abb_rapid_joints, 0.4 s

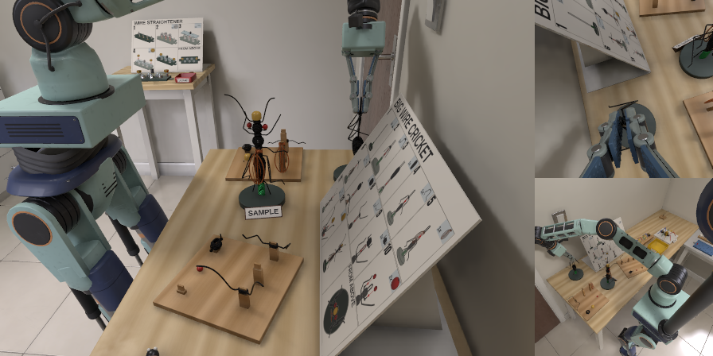R joints -7 69 43 51 118 -92 137, 637 141 199, -2 -47 -88, -100 5 -1, 8. Torso joints 426. Base. Camera 532 -727 489, -12 86 -49, 99 12 -5
MoveAbsJ [-7.0,68.7,43.2,51.3,117.8,-92.2,137.1], vmax, fine, tool0;
g_MoveTo 7.7;
Set_torso [426.4];
Set_base [0.0,0.0,0.0];

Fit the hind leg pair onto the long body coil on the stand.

MoveAbsJ [-7.4,72.6,42.0,51.1,117.0,-88.9,138.5], vmax, fine, tool0;
g_MoveTo 0.0;
Set_base [-0.1,0.0,0.0];
